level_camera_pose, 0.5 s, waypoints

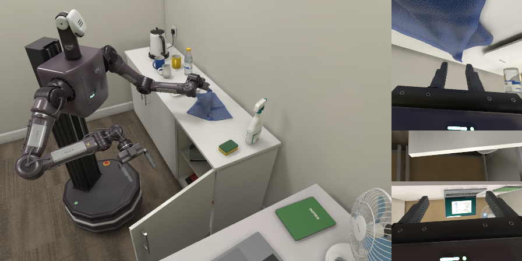R -214 926 819, 56 57 -60, 73 0 68, 110. L 87 987 1635, 37 68 63, -87 0 50, 34. Camera 1802, 2 64 77, 100 -2 0
R447731455556557440573500568110 L522747659537568563413500550034

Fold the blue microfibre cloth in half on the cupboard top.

L496755618539571559416500554034
